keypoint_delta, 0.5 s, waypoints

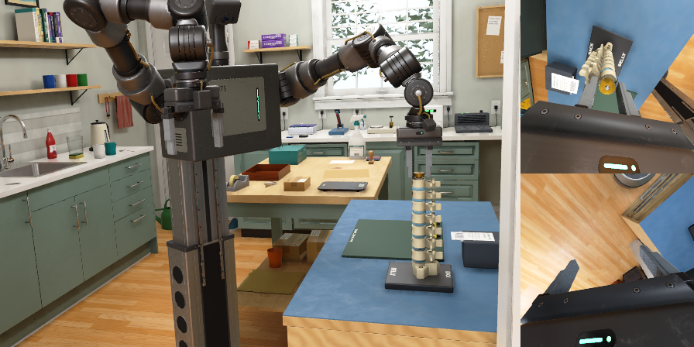R -143 147 1178, 0 100 0, 74 0 67, 110. L 400 283 1445, 0 100 0, -98 0 20, 35. Base. Camera 577, -1 18 98, 100 5 0

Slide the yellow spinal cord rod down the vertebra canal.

R500500500 L500472501496501501505501500 B500500500
